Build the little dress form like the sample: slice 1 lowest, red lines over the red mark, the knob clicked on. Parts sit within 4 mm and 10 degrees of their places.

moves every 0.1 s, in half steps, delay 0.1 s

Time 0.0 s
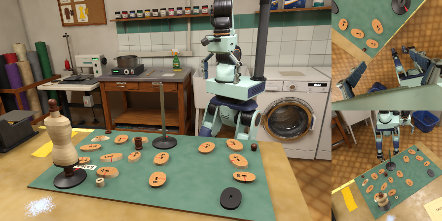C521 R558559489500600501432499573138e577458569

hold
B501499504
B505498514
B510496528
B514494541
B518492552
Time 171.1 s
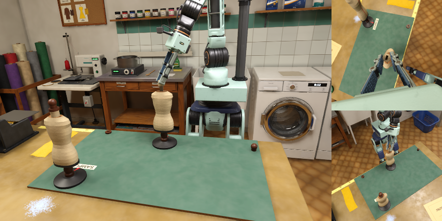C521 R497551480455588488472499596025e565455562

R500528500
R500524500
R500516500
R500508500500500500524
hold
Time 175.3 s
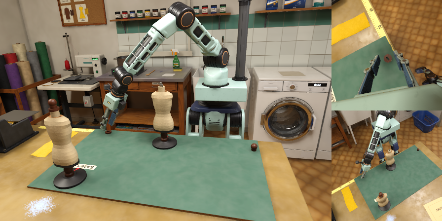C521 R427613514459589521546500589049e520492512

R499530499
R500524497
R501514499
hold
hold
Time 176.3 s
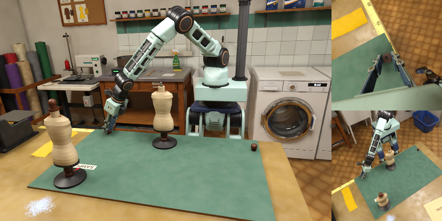C521 R427619514459589521546500589031e519496510

hold
hold
R500498500500500500490
hold
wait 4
R500482500
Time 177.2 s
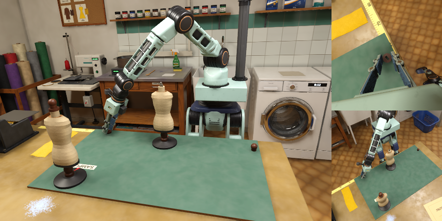C521 R427619514459589521546500589030e519496510

R503460497
R519432488
R538412476500502500500
R556406466501506499500
R564408461503510500500
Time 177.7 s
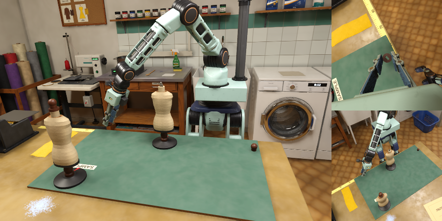C521 R432602510459589521546501589030e530484513

R570412458503514500500
R574412457500516500500
R576414459500516500500e563462519
R576418461501516499500
R578418462501516499500
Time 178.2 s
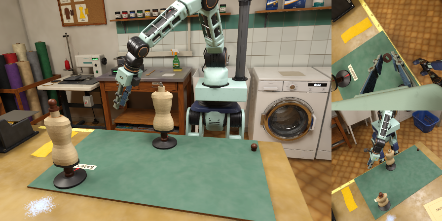C521 R450580500460588526556501583030e546474515

R583416463501516499500
R585416469501518499500
R585422472501516499500
R589426471501512499500
R596430470501510499500
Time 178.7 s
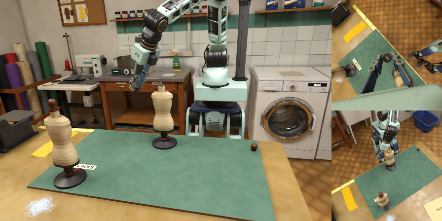C521 R475555490465588532568500573030e563465525

R592448465
R586466458
R560486462
R537498472
R515502487
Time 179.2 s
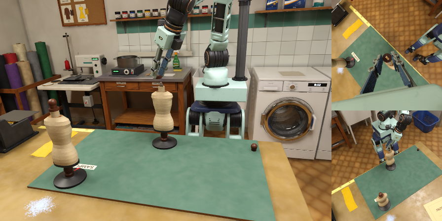C521 R496544481466588534570500571030e569464527

hold
hold
hold
R499512499
R499522499
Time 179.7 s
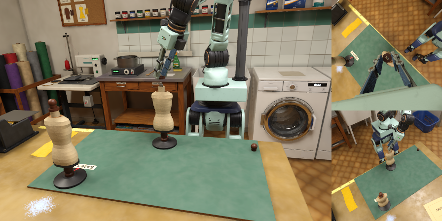C521 R497545480466588534570500571030e569464527

R497526500
R500524500
R503516500
R501508499
R501504499
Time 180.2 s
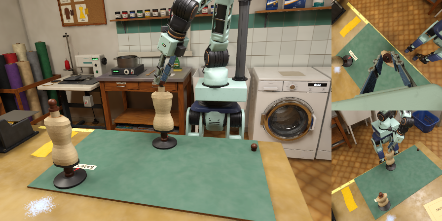C521 R497550479466588534570500571030e569465525

R501504499
R500504500
hold
hold
hold
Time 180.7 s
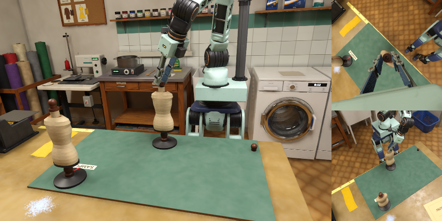C521 R497551480466588534570500571030e569465525

R500504500
R500508500
R500508500
R500504500500500500523
R500502500
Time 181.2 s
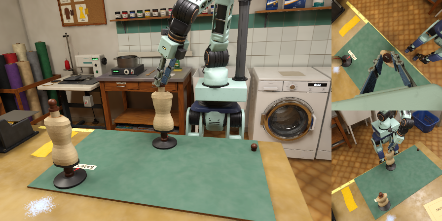C521 R497553480466588534570499571030e569465525

hold
hold
hold
hold
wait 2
R513494488
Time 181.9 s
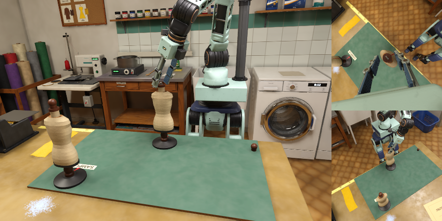C521 R497553480466588534570499571053e569465525

R530488473
R560494456499496499500
R585508451497490497500
R598530460495476494500
R602554473492462488500
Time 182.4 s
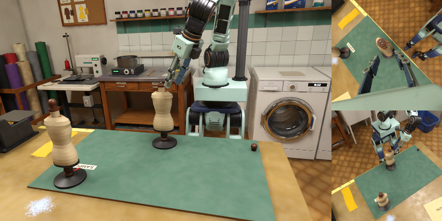C521 R512553470466589530566500575053e573466524

R597570485491454484500
R593574489491450481495
R595580489491446478500
R593578489491446478492
R591578488494446478500
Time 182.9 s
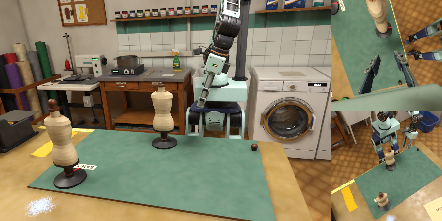C521 R538573466471595508525499597047e576461534

R596576484498444477496
R597572479501444477500
R596566475502446479500
R599566473505448479500
R598564471507452481500
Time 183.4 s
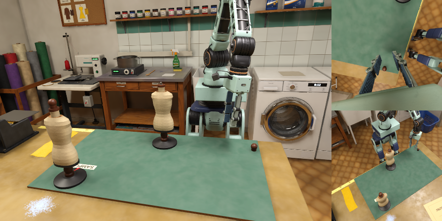C521 R565593461490599499472498596041e577464529

R593562478505464485500
R581558486502478490500
R558546496500490494500
R534530502
R514514504
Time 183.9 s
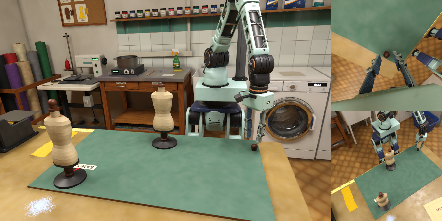C521 R587609457500600501450499587041e582472515

hold
R497500500500500500500
hold
R500502500
R500516500
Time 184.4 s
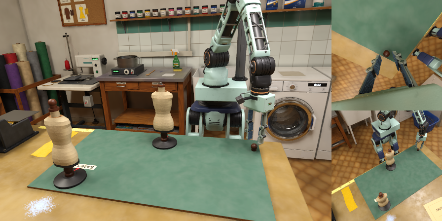C521 R587609458500600501450499587041e582473514

R500532500
R500540500
R500536500
R500520500
R500506500
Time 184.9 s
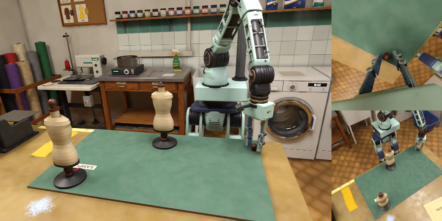C521 R587617458500600501450499587041e583476510

hold
R500500500500500500475
hold
hold
hold
hold
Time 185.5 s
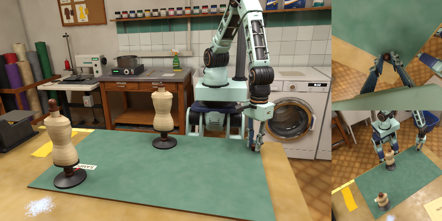C521 R587618458500600501450499587024e583477509

hold
hold
R500500500500500500490
hold
hold
hold
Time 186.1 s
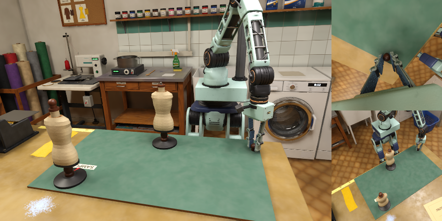C521 R587618458500600501450499587023e583477509

hold
R500482500
R496460501
R478432509
R454414515
R432410521
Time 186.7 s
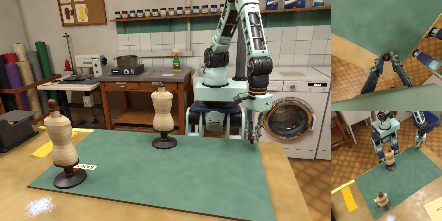C521 R584607459500600500450499587023e582472515

R419418527
R414422530
R411428529
R408430529
R406430531
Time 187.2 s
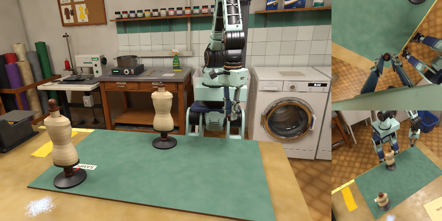C521 R561585466500600500450500587023e571461533

R408432532
R406432533
R408434532
R408436532
R406436533
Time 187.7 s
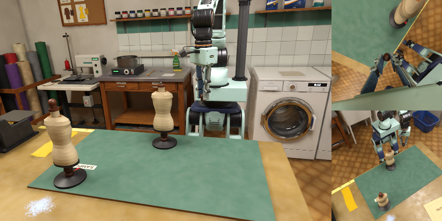C521 R535566475500600501450500587023e566457547

R406432533
R406434531
R404438525
R405452511
R411466497
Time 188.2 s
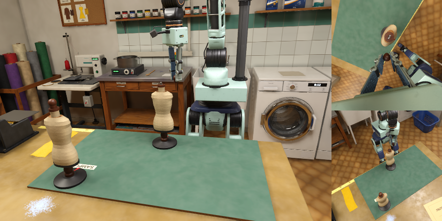C521 R509548483500600501450500587023e562457550

R433482488
R460494485
R483500491
hold
R500500500
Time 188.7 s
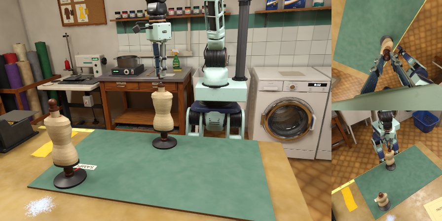C521 R496544480500600501450499587023e557460541

hold
R500502500
R500512500
R500520500
R500518500
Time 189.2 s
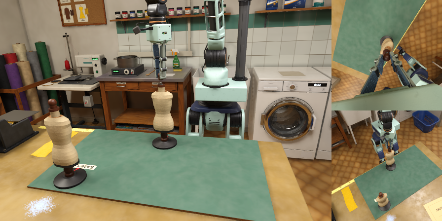C521 R496547480500600501450499587023e557460541

R500510500
R500506500
R500506500
hold
hold
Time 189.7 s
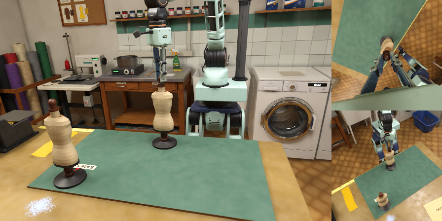C521 R496549480500600501450499587023e557460541

hold
R500506500
R500510500
R500512500
R500514500
R500518500
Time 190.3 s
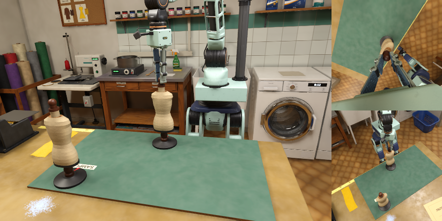C521 R496550480500600501450499587023e557460540

R500522500
R500522500
hold
hold
R501510499
R501498499
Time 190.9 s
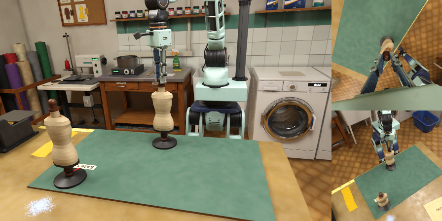C521 R496550480499600500450500587023e557460541

R500496500
hold
hold
R500496500500500500523
hold
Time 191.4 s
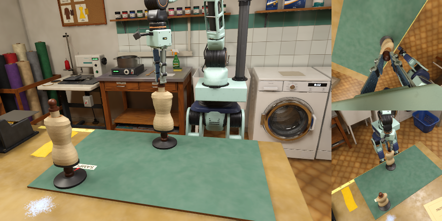C521 R496550480500600501450499587023e557460541

hold
hold
hold
hold
R500498500500500500507
R501486499
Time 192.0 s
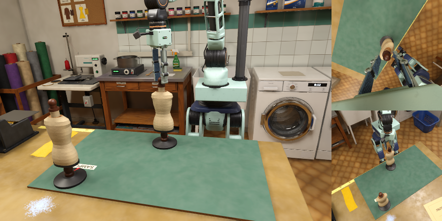C521 R496549480500600501450499587046e557460541

R504468502500500500525
R514442509
R525420515500500500527
R536420522
R539434522501500499507
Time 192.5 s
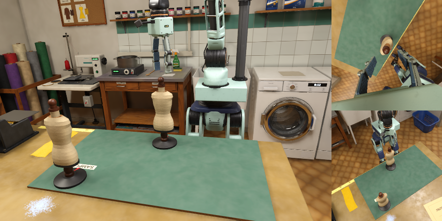C521 R499537482500600501450499587083e559458546

R532452517
R519472509
R510488505
hold
hold
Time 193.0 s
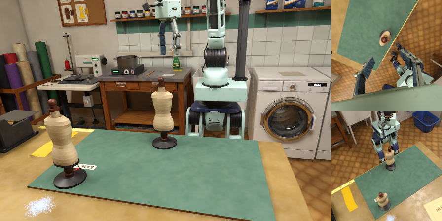C521 R506526486500600501450499587089e562456553

hold
hold
hold
hold
hold
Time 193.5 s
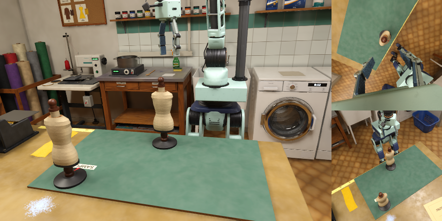C521 R506526486500600501450499587089e562456553

hold
hold
hold
hold
hold
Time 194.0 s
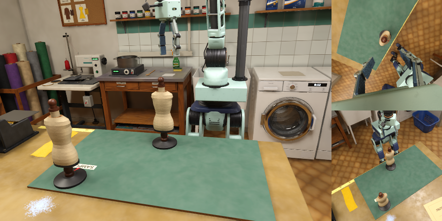C521 R506526486500600501450499587089e562456553

done
